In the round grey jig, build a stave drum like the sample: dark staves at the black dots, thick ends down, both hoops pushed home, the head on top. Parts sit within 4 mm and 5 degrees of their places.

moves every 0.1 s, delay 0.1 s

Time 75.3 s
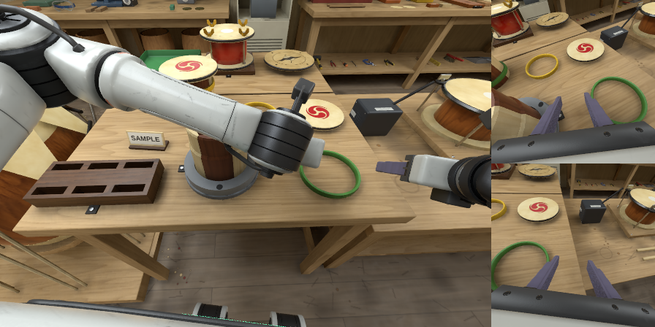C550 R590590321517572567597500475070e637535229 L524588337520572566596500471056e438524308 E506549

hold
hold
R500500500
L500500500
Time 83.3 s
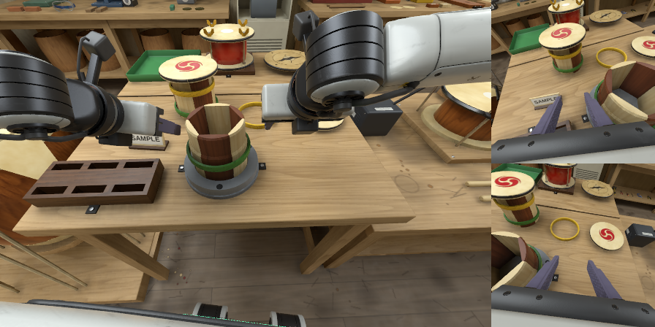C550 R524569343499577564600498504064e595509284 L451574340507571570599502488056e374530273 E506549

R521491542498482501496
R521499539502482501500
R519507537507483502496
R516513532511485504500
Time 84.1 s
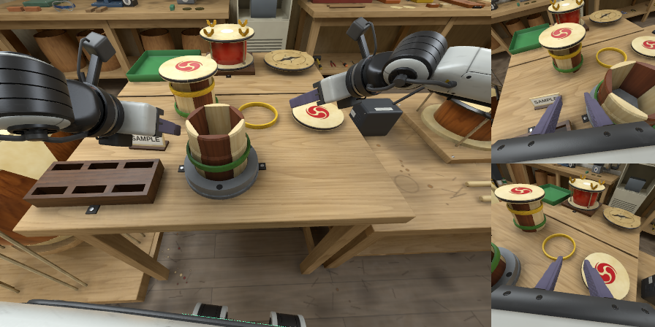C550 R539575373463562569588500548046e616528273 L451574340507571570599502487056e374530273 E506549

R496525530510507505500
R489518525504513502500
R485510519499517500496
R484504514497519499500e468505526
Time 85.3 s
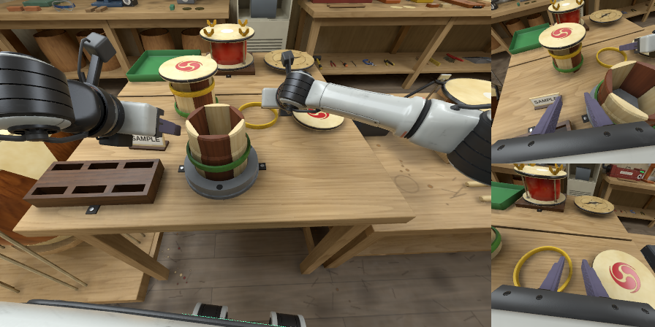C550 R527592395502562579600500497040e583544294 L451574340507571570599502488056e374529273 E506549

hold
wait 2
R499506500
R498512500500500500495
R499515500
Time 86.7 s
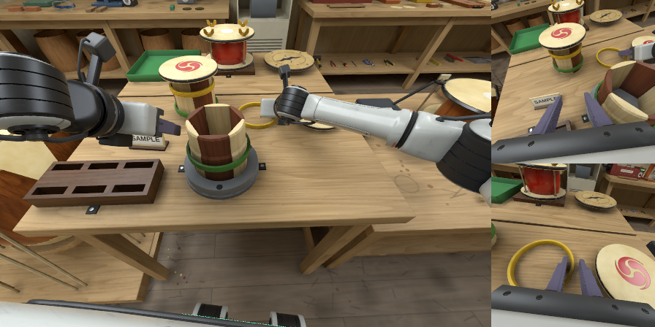C550 R527599395502562579600500497018e582548294 L451574340507571570599502488056e374529273 E506549

hold
hold
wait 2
R502487498 L495490513
R505476495 L492479526500499499494
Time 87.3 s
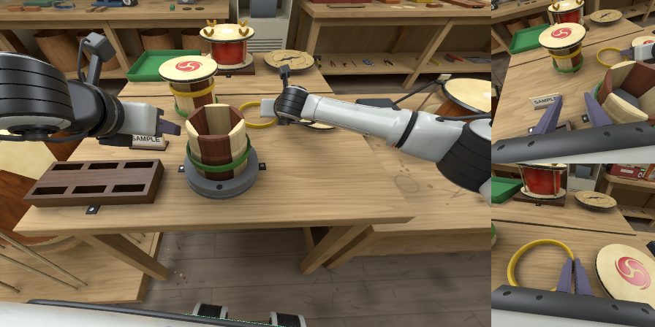C550 R527599395502562579600500497007e582548294 L451574340507571570599502488056e374529273 E506549

R512477487 L500472532500497499500
R518485479 L512470533500496499491
R524490475 L527473527500496499500e530481532
R526495471 L538478518500496499500e538480535
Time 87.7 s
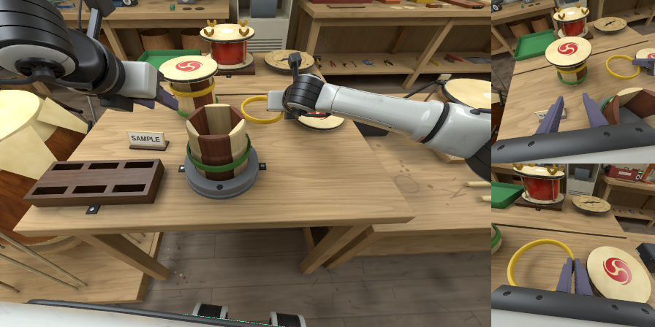C550 R532590389502561579600500497007e590544291 L452563353506572569600501491047e379525279 E506549

R526498469 L545484509500495500500e543481535
R527500469 L549489504500496500496e548482532
R528502469 L550493500500496500500e548485527
R527502469 L551495498500496499497e549488523
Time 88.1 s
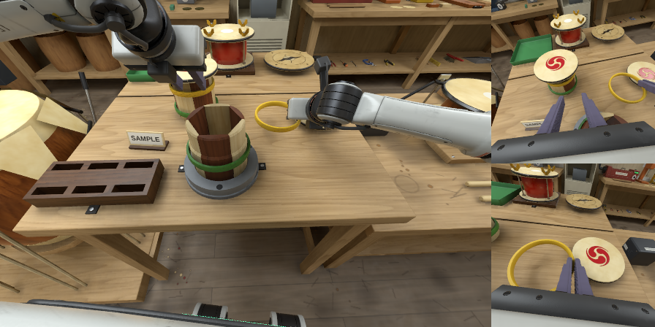C550 R543589376502561579600500498007e605542283 L471555359502572569600500498043e398516294 E506549

R527501469 L551498496500497499500e550491519
R527501469 L550501495500498500500e551493515
R527503469 L550506494499498500500e549495511
R527504470 L549511492499499500496
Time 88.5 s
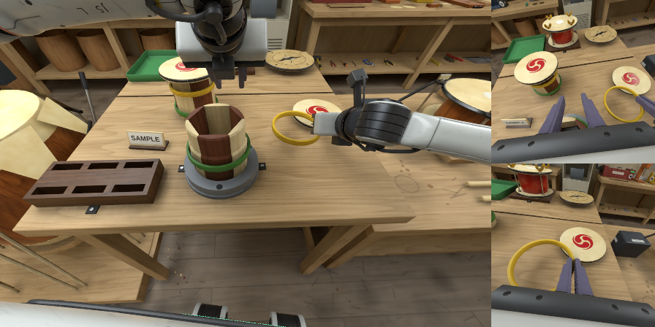C550 R555589362502561579600500498007e619542271 L494554357498573568600500503040e420512303 E506549

R524507473 L545520489499501499500
R521509476e516499472 L539528487499502499500
R517511481e512499477 L531536486499503500500
R512511486 L525542485499504500496
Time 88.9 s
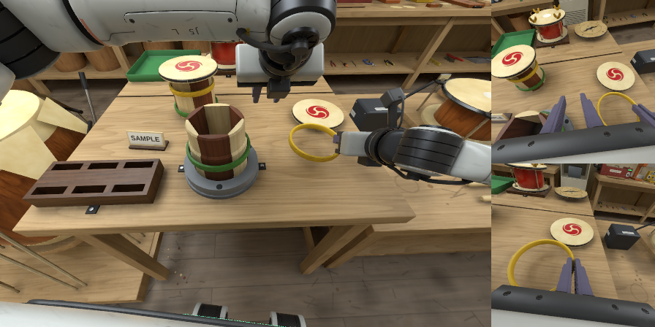C550 R566592350502562579600500497007e628542257 L513563353498574567600500503036e440514306 E506549

R507513492 L519545487499503500500
R503512496 L515542491499503500500
R502510499 L510536496
R501508500500500500527 L504527499499501499500
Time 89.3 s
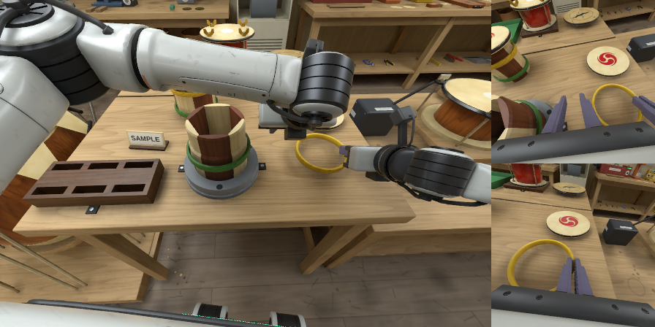C550 R570597346502562579600500497007e630544251 L523582347501575566600500498032e448523308 E506549

L501514500
L500504500
hold
L500500500
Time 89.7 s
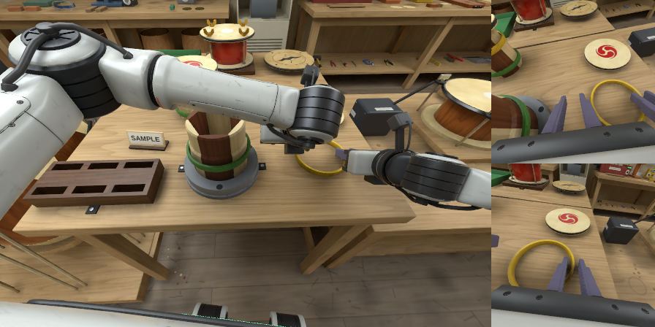C550 R570599346502562579600500497034e630544251 L524589347502576565600499498032e448527308 E506549

hold
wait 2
R500492500497500500500 L501502500
R502484499494500500534 L501505500
R516482499492500500500 L502506500
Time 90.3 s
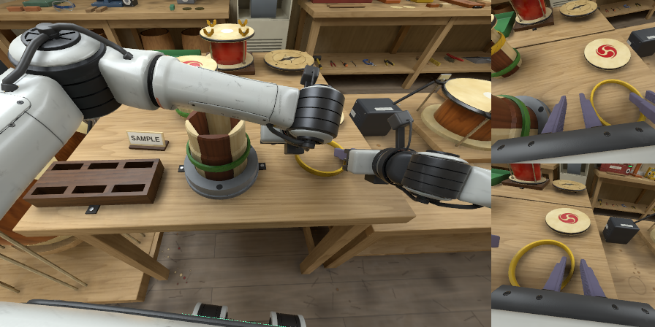C550 R570598346502563578600500497034e630544251 L524590347502576565600499498032e448527308 E506549

R530485499491500500500 L502506500
R536492499491500501500 L502505500
R534501500491500501500 L502505501
R520508500 L501508501
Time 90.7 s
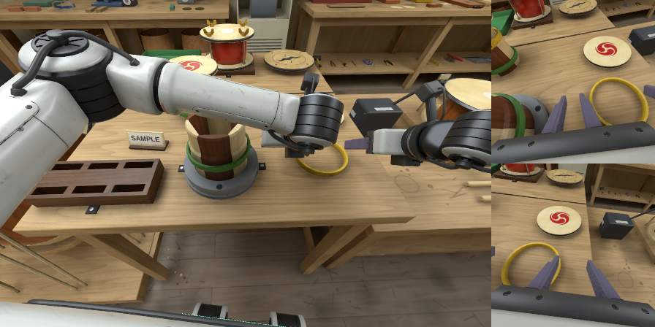C550 R581592345502573569600500497068e633538246 L525592347502576565600499498032e449529308 E506549

R506511500 L500510500
R499513500e499500503 L502512500
R496514500 L505513500
R494511500 L505511500
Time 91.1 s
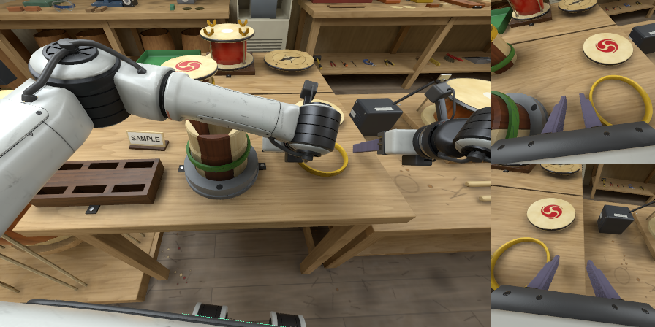C550 R586596345501576565600501497068e634538244 L526596347502576565600499498032e451531309 E506549

R493508500499500500500 L506507499
R490503501499499500500 L509503499500501500500
R488501501500498500500 L512501500500503500500
R487500501500497500500 L513500501500503500500
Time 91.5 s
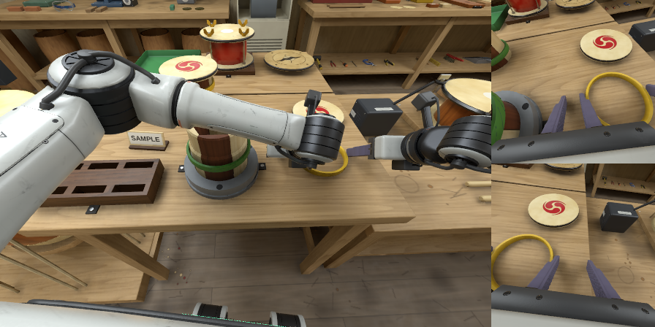C550 R583600346501576565600500498068e633539247 L529600347502576565600499497032e454533308 E506549

R483500501500495501500 L516500499500504499500
R483501501 L516500498
R483501501
hold
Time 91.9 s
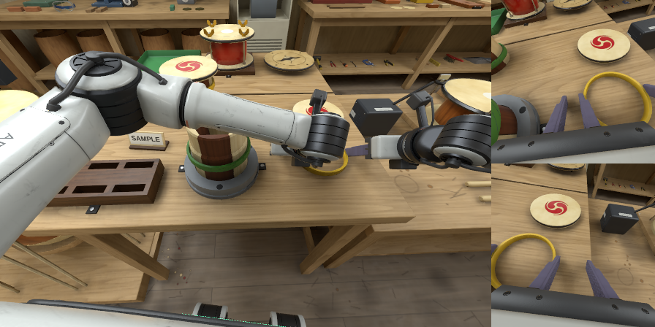C549 R582599346502576565600498499065e632539248 L530600348501576566600502496029e456534308 E506549

hold
R483501500500496503500
R483499500 L515498495
R482486500 L515485495
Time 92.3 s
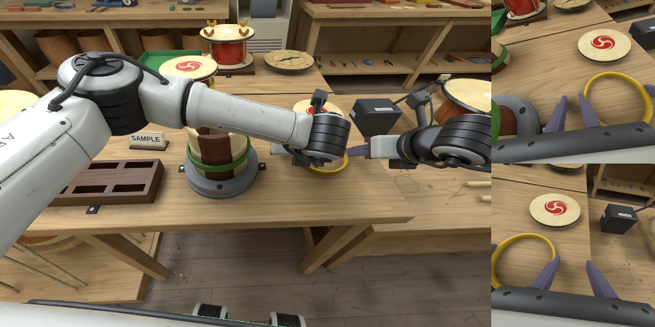C549 R582599346503576565600497499065e632539248 L530600348500575566600503496029e456533308 E506549

R482469500 L515468495
R482454499 L515453495
R481448499e499482503 L513447495e496472497
R476447499 L508445494e493469496
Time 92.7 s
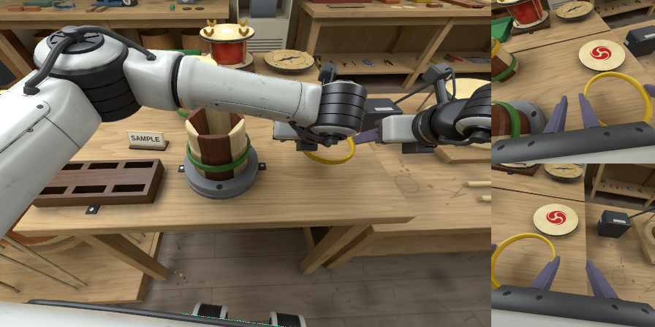C550 R582585346504576565600497498065e632536248 L530585348500575566600503496029e455528307 E506549

R469448498 L502447493
R459453496 L492452492499505496500
R450459495 L482458490
R441467494 L473467489
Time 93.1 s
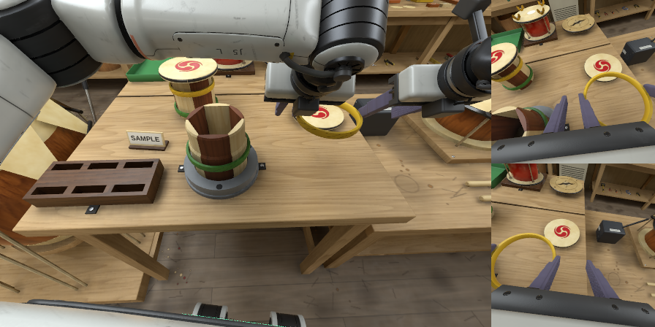C550 R574564345504577564600497498064e629528253 L522564347500576565600503496028e448515306 E506549

R436475493e477480532 L468475488
R433484492e473479532 L464483488
R431490491 L463489488
R430495490 L462495488
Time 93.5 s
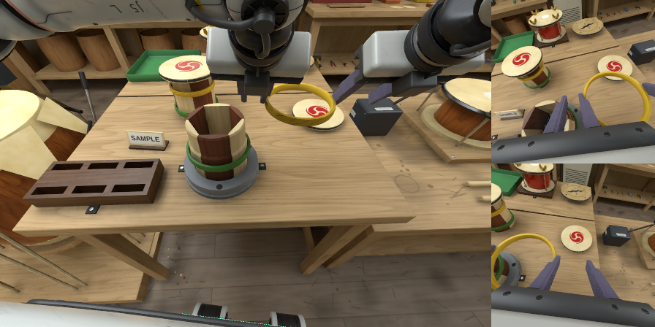C550 R553555342504577564600496498064e620519266 L501555344501576565600503496028e429510304 E506549

R430497491 L462498489
R430498491 L461499489
R431498491501496505500e456488527 L463499489
R438498491e460490521 L469499489
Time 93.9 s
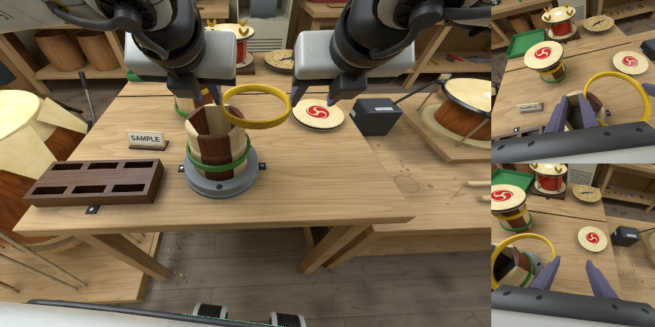C550 R530554338505577564600496498064e603513280 L478554340501576565600503496028e406513298 E506549

R446498492e466492515 L477499491
R455499494 L487499493
R463501496 L494501494
R471503497 L502503496
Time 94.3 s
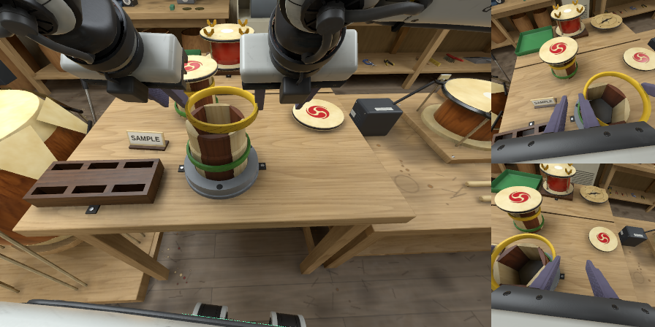C550 R515554336505577564600495497064e588508287 L463554337500576565600503496028e390517289 E506549

R477504497 L508505497
R480503497 L512505497
R482502498 L514504497
R483501499
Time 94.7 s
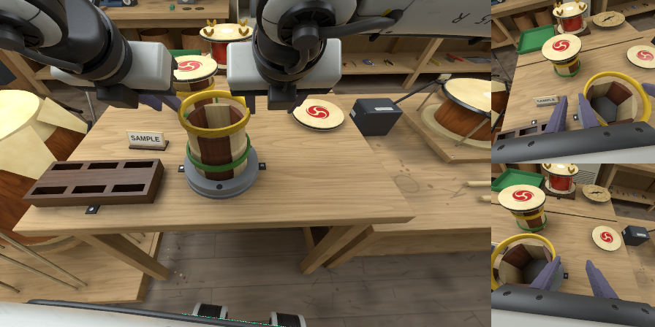C550 R512556335505577564600496498064e584508288 L460556337500576565600503496028e387519286 E506549

L515501498
L515500498
R484498498
hold
R483500498 L515502497500505495500
R483502498502495504500 L514505497
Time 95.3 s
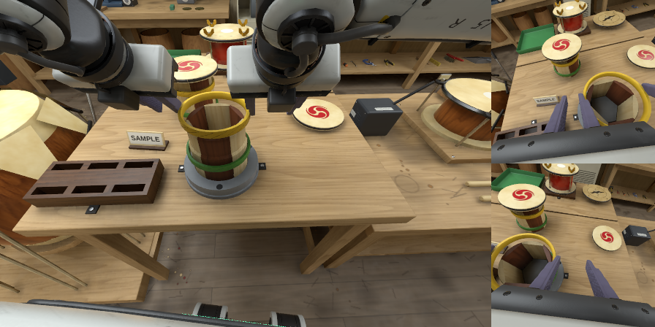C550 R512557335505577564600496498064e584509289 L460557337500576565600503496028e387520286 E506549

R483504498 L514507497
R483506498 L515508497
R484507499501496505500 L515509498500504495500
R483508499 L515509498e498503499
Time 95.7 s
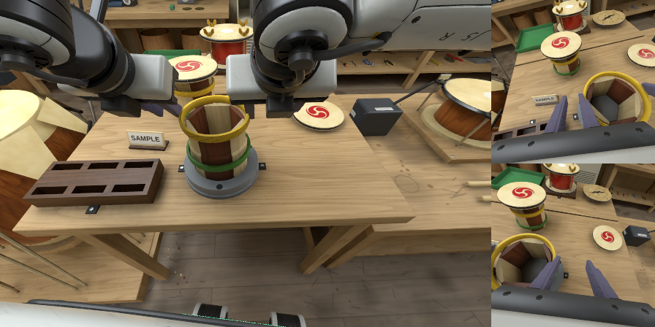C550 R512559335505576565600495498064e584510289 L460560337500576565600503496028e386521286 E506549

R483510498 L515511497
R484514497 L515515497
R484515498 L515516497
R483514499 L514516498
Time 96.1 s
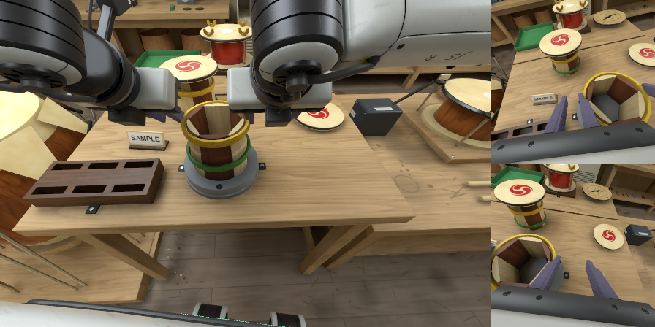C549 R512563335505576565600495498064e584512290 L460564337501575566600502497028e385523286 E506549

R483515499 L514517498
R483515499 L514517498
R483512498 L514515498
R483510498 L515513498
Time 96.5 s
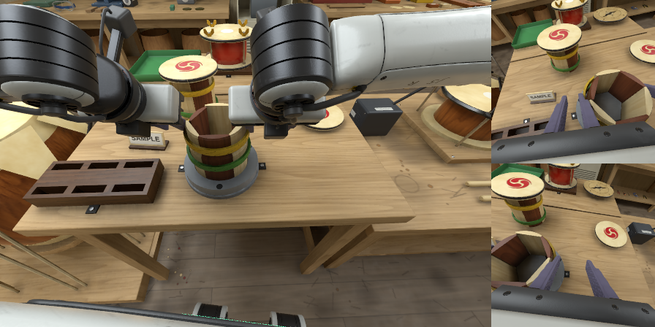C549 R512569335505576565600495498064e584515291 L460569337501575566600501496028e384525286 E506549

R483508498 L515511498
R483507499 L515508498
hold
hold
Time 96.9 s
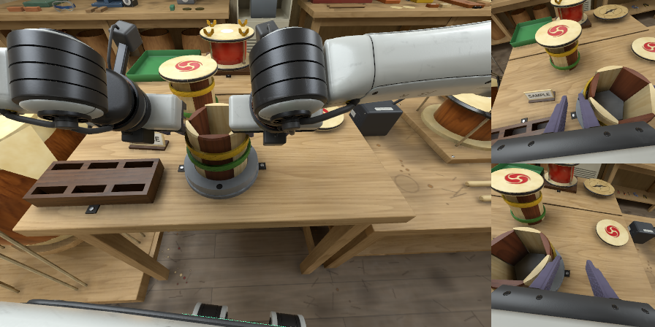C549 R512572335505575565600495498064e584516292 L460572337501575566600502497028e384527286 E506549

hold
R493501499500498502500 L507502498500503498500
R501501499500499501500 L499502499500501499500
R507507496500498503500 L493508497500502498500
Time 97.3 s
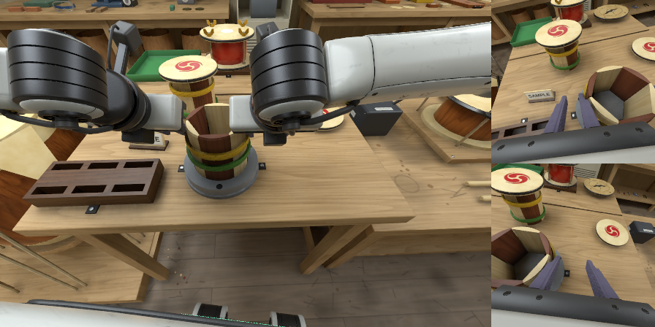C549 R512572335506575565600495497066e584516291 L459572337501575566600502497030e384527286 E506549

R512515493500497506500 L488515494499503496500
R510518493500497507500e526513492 L489516492499503495500
R504517493499497506500e518511494 L494515493499503496500
R498511496e507508499 L501512496499502497500
